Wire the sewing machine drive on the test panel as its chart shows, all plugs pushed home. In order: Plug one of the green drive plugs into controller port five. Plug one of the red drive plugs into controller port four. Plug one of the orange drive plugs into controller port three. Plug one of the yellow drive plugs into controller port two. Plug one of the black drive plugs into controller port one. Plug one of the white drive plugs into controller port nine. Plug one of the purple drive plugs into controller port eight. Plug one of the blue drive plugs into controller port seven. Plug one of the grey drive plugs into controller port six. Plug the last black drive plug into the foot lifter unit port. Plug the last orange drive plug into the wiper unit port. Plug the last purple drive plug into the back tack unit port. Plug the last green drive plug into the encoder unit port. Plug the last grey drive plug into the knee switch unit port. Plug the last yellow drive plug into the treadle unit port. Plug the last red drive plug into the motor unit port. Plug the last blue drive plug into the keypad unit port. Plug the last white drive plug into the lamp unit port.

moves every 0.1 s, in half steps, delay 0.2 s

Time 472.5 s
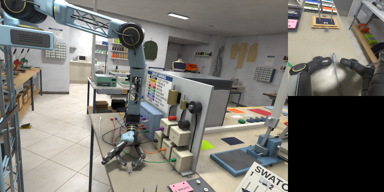C514 R497641429505564423403485481023t500476658i530625657m500522660r470623659e483484458

hold
hold
Rt500501501m500498500r500502498
Rt500504501m500495500
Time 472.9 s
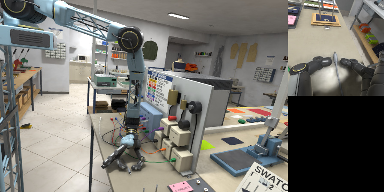C514 R497644428506564423403486481023t500476657i530625657m500522660r470623659e482488459

R497500502m500495500
Rt500504500m500495500
Rt500504500m500495500
Rt500504500m500495500
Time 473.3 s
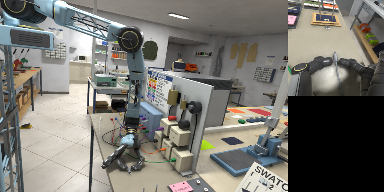C514 R497644429506564423403486480016t500479658i530625657m500518660r470622660e482487459

R500500500m500495500
Rt500504500m500495500
Rt500504500m500495500
Rt500502498i500499501m500496497
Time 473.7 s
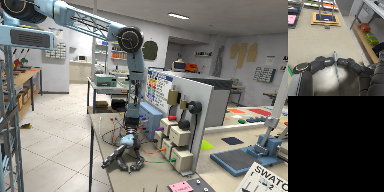C514 R497644429506564423403486480007t500483658i530625657m500513660r470622660e482487459

R500494500t500508494i500494505m500486491r500499500
R499486498t500514490i500493506m500476483r500496503
R502472499t500517488i500493506m500474481r500493506
R500464500t500514490i500492506m500479486r500492506
